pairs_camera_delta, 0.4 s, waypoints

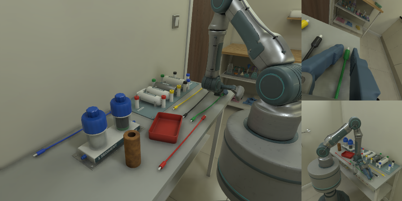R 455 -50 1144, 60 15 79, 77 15 -62, 24. Base. Camera 508, 0 -89 -46

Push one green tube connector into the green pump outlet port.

position x=-1 y=+5 z=+3 rotation rx=+0.0 ry=+0.0 rz=-0.1 | base forward=+0 left=+0 turn_left=+0.0
